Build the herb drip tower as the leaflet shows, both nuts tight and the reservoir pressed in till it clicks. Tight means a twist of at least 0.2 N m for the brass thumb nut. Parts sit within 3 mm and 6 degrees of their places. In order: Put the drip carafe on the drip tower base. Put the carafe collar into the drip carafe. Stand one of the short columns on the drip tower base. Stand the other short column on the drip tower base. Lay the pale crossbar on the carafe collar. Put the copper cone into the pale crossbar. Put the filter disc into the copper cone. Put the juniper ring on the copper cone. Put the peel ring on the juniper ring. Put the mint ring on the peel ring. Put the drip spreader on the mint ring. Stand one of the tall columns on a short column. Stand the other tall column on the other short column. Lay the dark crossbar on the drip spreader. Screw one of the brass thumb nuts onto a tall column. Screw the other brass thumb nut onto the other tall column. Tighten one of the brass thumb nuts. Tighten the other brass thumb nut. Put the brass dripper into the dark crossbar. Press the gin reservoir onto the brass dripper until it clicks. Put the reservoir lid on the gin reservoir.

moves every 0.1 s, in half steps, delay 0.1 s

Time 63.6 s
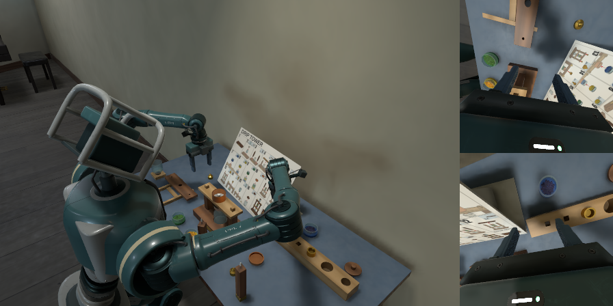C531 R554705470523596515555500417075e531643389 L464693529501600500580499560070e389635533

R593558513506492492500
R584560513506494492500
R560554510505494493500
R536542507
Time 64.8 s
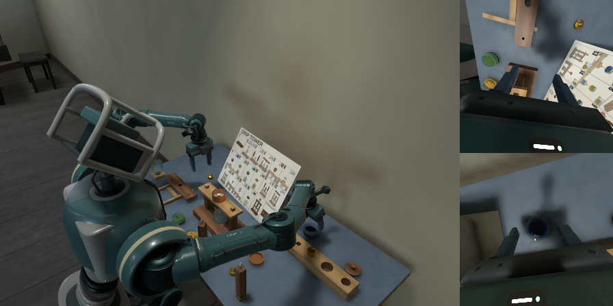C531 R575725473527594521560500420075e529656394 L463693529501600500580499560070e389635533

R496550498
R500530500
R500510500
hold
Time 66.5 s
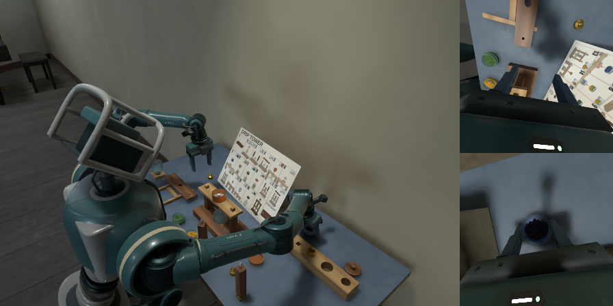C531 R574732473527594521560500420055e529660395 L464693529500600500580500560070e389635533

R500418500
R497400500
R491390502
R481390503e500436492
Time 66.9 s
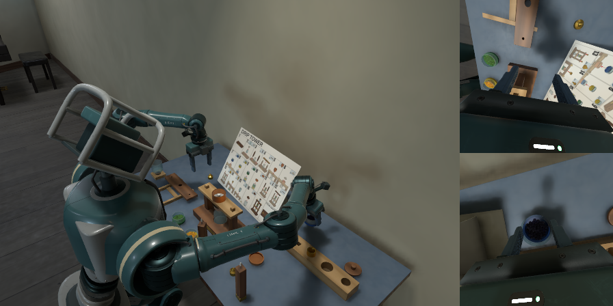C531 R574712473527594521560500420055e530650392 L464693529500600500580500560070e389635533

R464396505
R449404506
R429420511
R414434513
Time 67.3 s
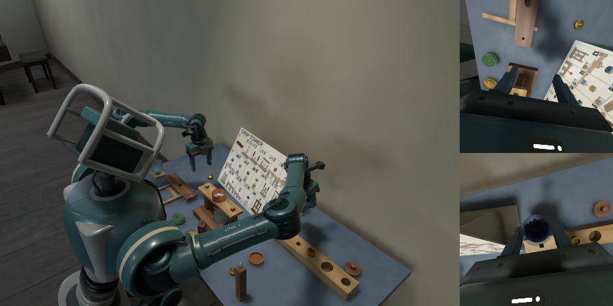C531 R566694474528594521560500420055e530640390 L464693529500600500580500560070e389635533

R402452514
R393468513
R390482513500500503500
R389488514
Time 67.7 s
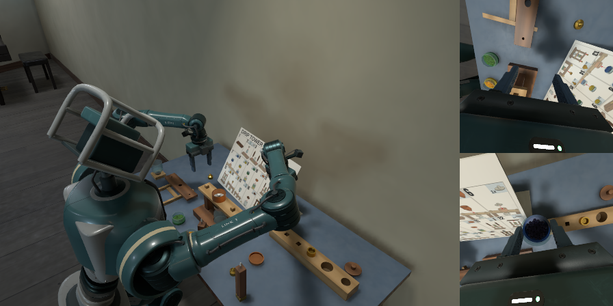C531 R542685477528594521560500420055e528631390 L464693529500600500580500560070e389635533

R387492516
R387494516
R389494514e474474534
R389492514
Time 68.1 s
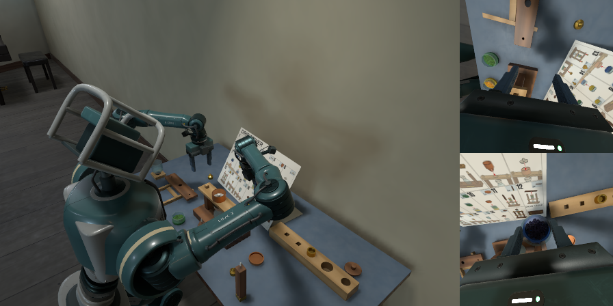C531 R522683480527594521560500420055e525628395 L464693529500600500580500560070e389635533

R389494514
R389498514
R392504515
R396510513
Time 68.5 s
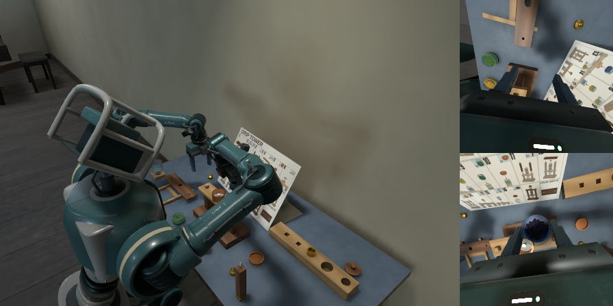C531 R496683484527594521560500420055e516623406 L464693529500600500580500560070e389635533

R420520510
R450524507
R480518502
R494508500
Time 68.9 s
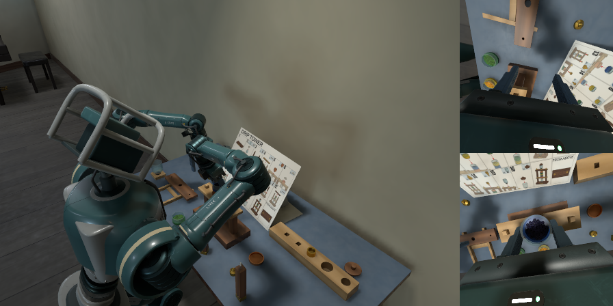C531 R484687485527594520560500420055e512624413 L464693529500600500580500560070e389635533

hold
R500500500
R500500500
R500506500
R500514503
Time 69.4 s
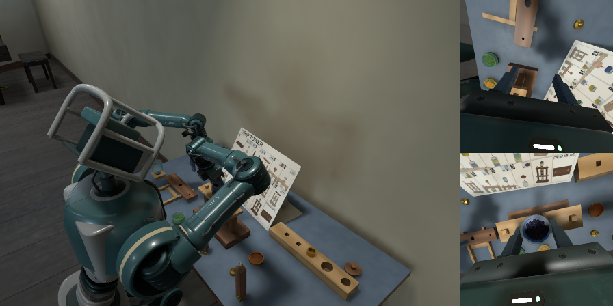C531 R484687485527594521561500420055e512624413 L464693529500600500580499560070e389635533

R500518503
R500518500
R500516500
R500514500
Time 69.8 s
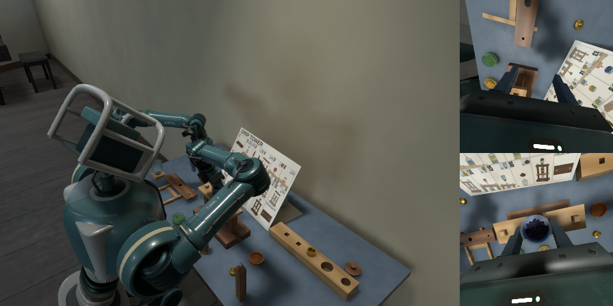C531 R484691486527594521561500420055e512626414 L464693529500600500580499560070e389635533

R500508500
hold
hold
R500502500499500501514
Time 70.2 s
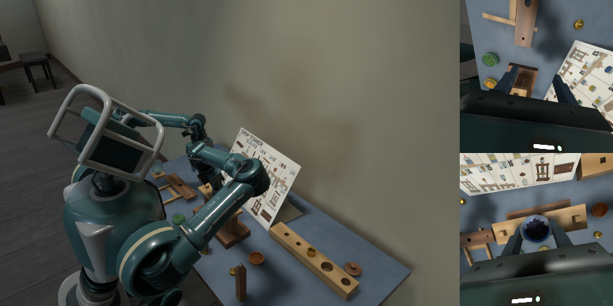C531 R484692486527594521561500420055e512626414 L463693529501600500580499560070e389635533

R500500500
hold
hold
hold
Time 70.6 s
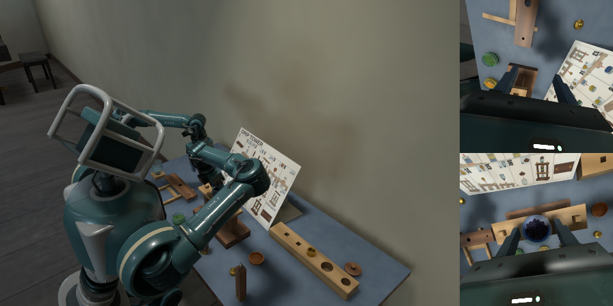C531 R484692486527594520561500420069e512626414 L464693529500600500580500560070e389635533

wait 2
R500480500
R497462497
R482464486500506500500
R462484473498514504500
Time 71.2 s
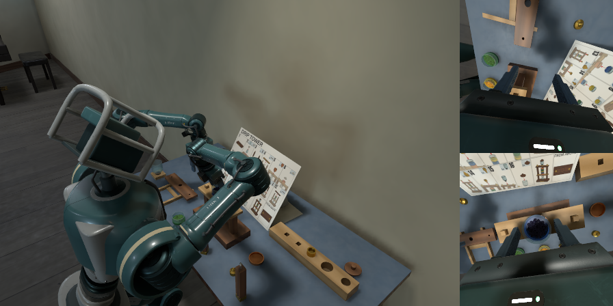C531 R483687485527594520560500420069e511623413 L464693529500600500580499560070e389635533

R448520463497516506500
R443554458497516506500e486504518
R441574456497514503500
R443576458497512503500
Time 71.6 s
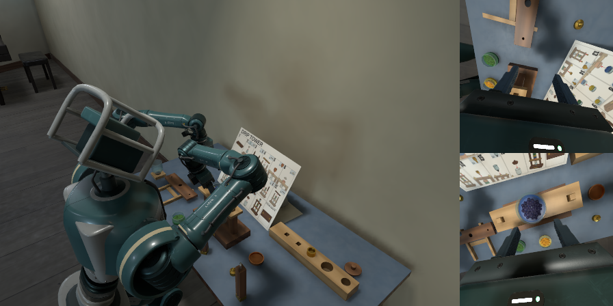C531 R474691479526595516552500415069e509623415 L464693529500600500580500560070e389635533

R444578459498512504500
R448580461498512504500
R452582462498512504500
R458580468498510504500
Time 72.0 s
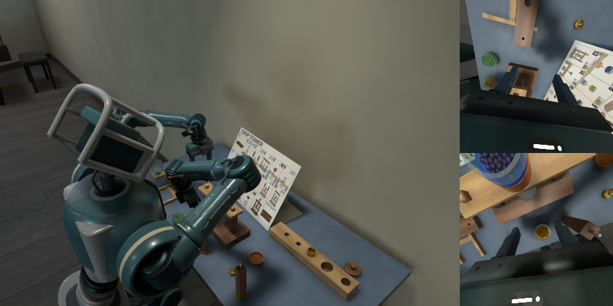C531 R461709470525596512543500410069e505631424 L464693529500600500580500560070e389635533

R471564477500508503500
R482546486499506501500
R493524495
R499510499
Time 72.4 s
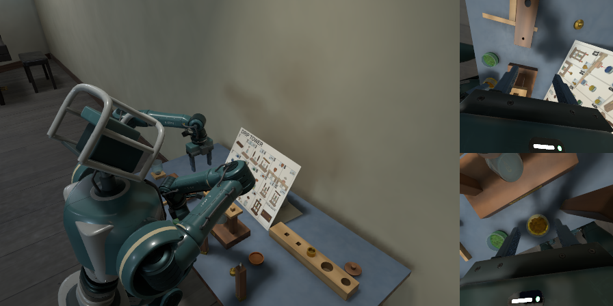C531 R455721465524596510538500407069e502636428 L464693529500600500580500560070e389635533

hold
R500500500500500500505
hold
hold
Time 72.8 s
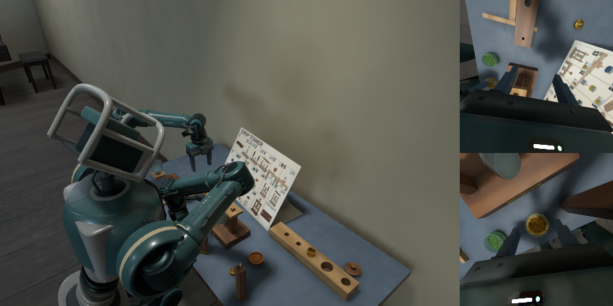C531 R455722465524596510538500407073e502637428 L464693529500600500580499560070e389635533

hold
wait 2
R500522500
R499544499
R497556500
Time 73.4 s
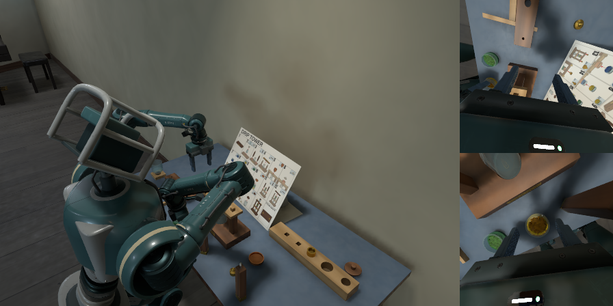C531 R455723466524596510538500407074e502637428 L463693529501600500580499560070e389635533

R499550499
R500530500
hold
R500500500
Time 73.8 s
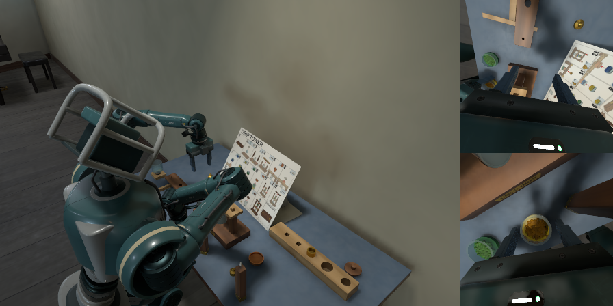C531 R455733466524596510538500407074e500643430 L464693529500600500580500560070e389635533

R500500500500500500460
R500500500500500500460
R500500500500500500460
R500500500500500500460
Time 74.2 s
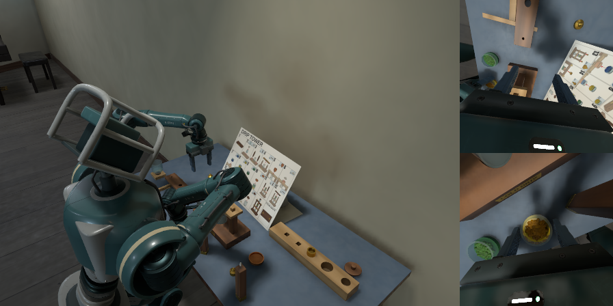C531 R455733466524596510538500407061e500643430 L464693529500600500580499560070e389635533

R500500500500500500460
R500500500500500500490
R500500500500500500490
R500500500500500500490
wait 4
R500478500500498500500
R500452500
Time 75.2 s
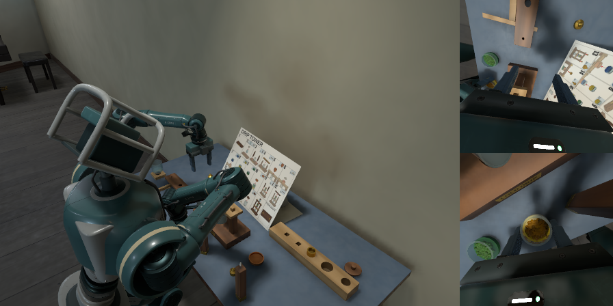C531 R455732465524597510538500408055e501642430 L464693529500600500580500560070e389635533

R500422503500494500500
R499402501499492501500
R503392503500490500500
R507392507500490500500
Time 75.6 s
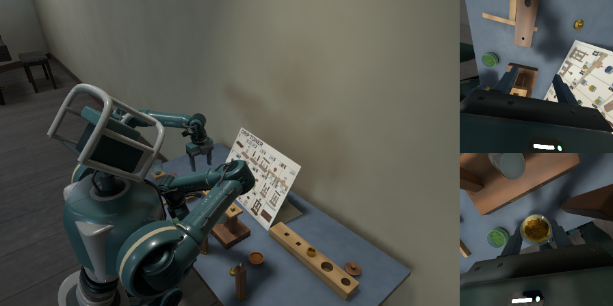C531 R455713466523597511543500410055e503632425 L464693529500600500580500560070e389635533

R514394512500492500500
R522396518500490500500
R534402526500490500500
R545410535500490500500
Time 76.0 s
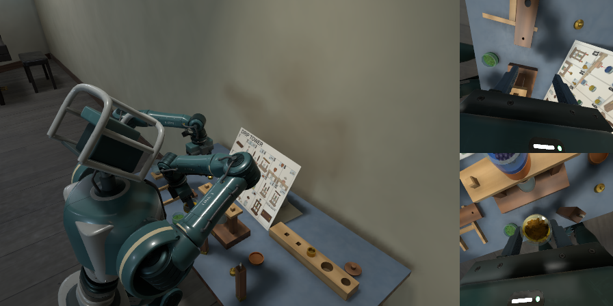C531 R459694468523597513549500413055e506624420 L463693529501600500580500560070e389635533

R562426544500490500500
R574444552500490500500
R581464556500490500500
R579478558501490499500
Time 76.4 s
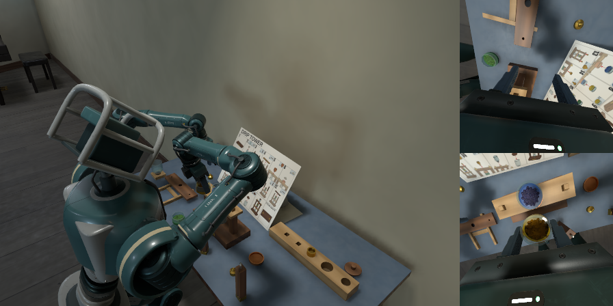C531 R472679477521597514555500417055e510621413 L464693529501600500580499560070e389635533

R562500544501490499500
R538516527501492499500e504510502
R516518512
R504506504
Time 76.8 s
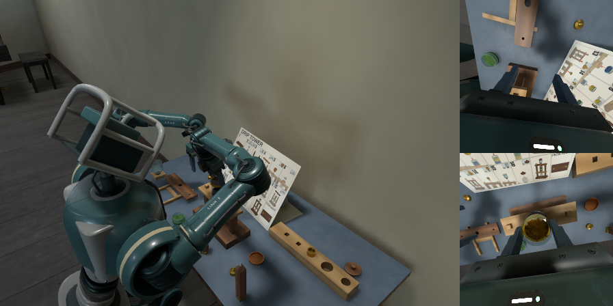C531 R483680485520597516560500420055e512624413 L464693529500600500580500560070e389635533

hold
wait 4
R499500499
hold
hold
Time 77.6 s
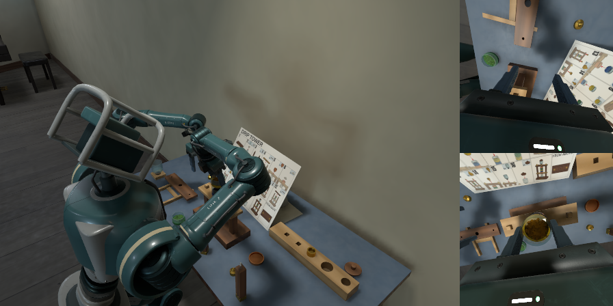C531 R483680485521597516560500420055e512624413 L464693529500600500580499560070e389635533

hold
R500506500
R500514500
R500518500
R500518500
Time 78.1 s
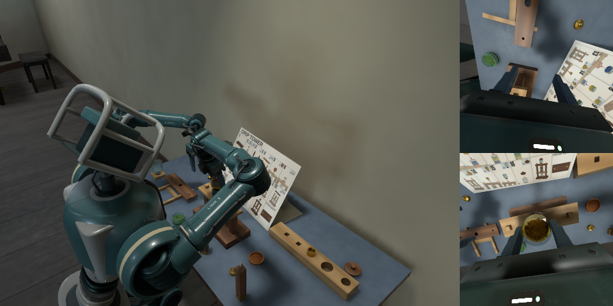C531 R483682485521597516560500420055e512624413 L464693529500600500580500560070e389635533

R500516500
R500514500
R500508500
hold
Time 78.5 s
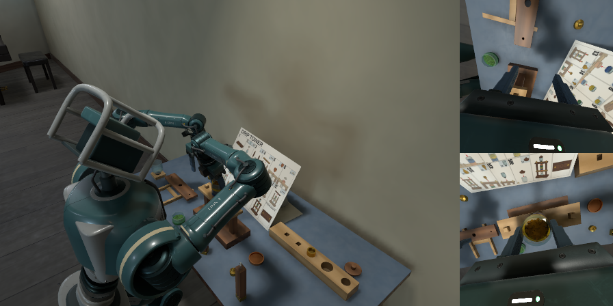C531 R483685485521596516560500420055e513626413 L464693529501600500580499560070e389635533

hold
R500502500500500500514
R499500501
hold
hold
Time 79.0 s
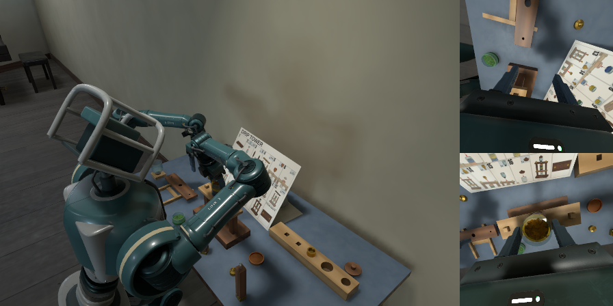C531 R483685486521596516560500420069e512626414 L464693529500600500580500560070e389635533

hold
hold
hold
R500476500
R503452494 L497502497501500501504
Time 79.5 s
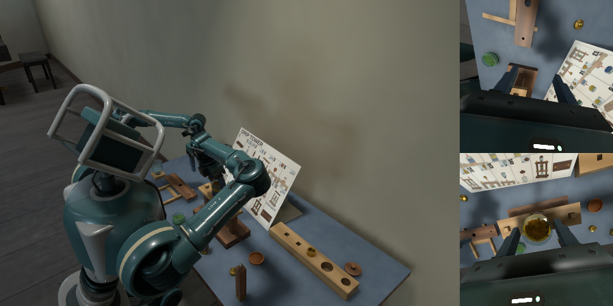C531 R483685485521596516560500420069e512626414 L464693529500600500580500560070e389635533

R518440475499500501500 L488506481503500503500
R538446452498500504500 L475514461507500507500
R556464430498500504500 L462522437512500511500e493490498
R565484417497500503505 L452528420516500512500e500488497
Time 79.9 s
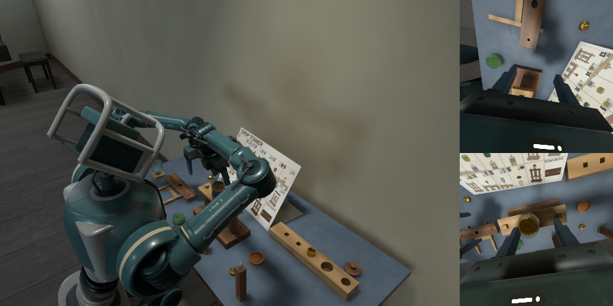C531 R490673477519597516560501420069e518621403 L459696522496600505580500560074e388634533

R567498410 L445534412518500514500e509488498
R567508410497500503500 L445540412516500515500e527492497
R568518411497500503500 L447546415518500516500e548494497
R566530415497500503500 L450554421519500515500e568500495
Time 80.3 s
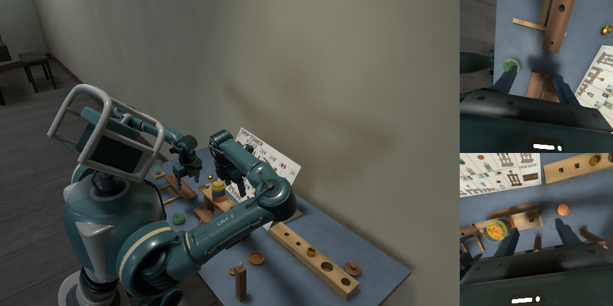C531 R502673460518597515560501420074e525622387 L449703506488598517580500560074e390632532

R560548421497500503500 L455568433520500517500e590510492
R553566430497500503500 L462576446518500516500e598522486
R542584443496500504500 L475570466515500513500
R530596456 L488554484510500508500
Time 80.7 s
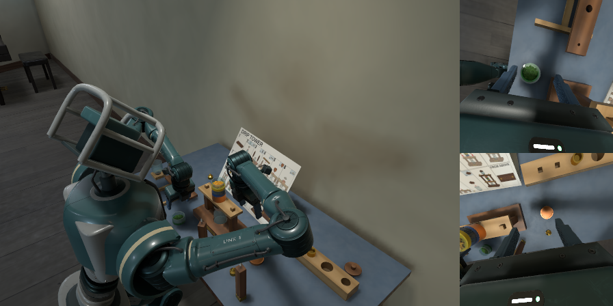C531 R515687443516598513561501420074e532633365 L439718493476592532580500560074e411636529

R520604471497500503500 L496530496504500504500
R511608482 L499510499501500501500
R505610490499500501500e507546502
R500606494499500501500e505542509
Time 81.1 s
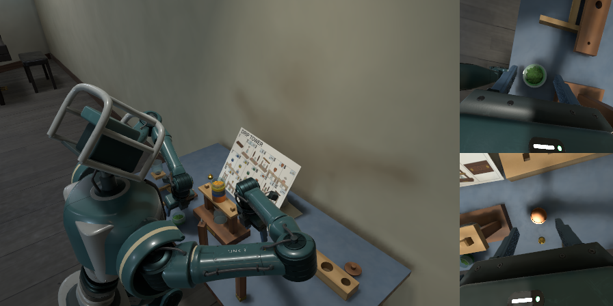C531 R518706439515598512561500420074e534641362 L439722492474591534580500560074e415638528

R499586499499500501500
R500560500 L501500501
R499530501
hold
